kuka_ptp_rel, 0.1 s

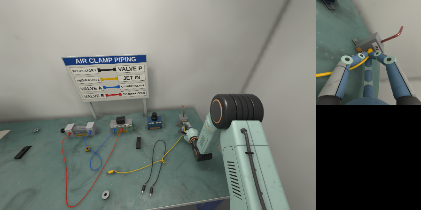R joints 9 44 122 -10 -70 63, 600 -66 899, 97 0 -25, 12 -87 48, 4, tips 0 -10 148, 9 5 147, -8 5 148. Torso joints 260. Base. Head -7 38. Camera 58 199 1522, 79 -10 -61, -13 -99 0

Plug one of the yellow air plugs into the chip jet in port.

PTP_REL {A1 -0.07, A2 0.18, A3 -0.66, A4 0.04, A5 0.51, A6 0.07}
GRIP(0.0)
SET_thumb({thumb_x 0.0, thumb_y 4.3, thumb_z -2.7})
SET_index({index_x -5.6, index_y -2.9, index_z -4.1})
SET_middle({middle_x 5.7, middle_y -2.8, middle_z -4.3})
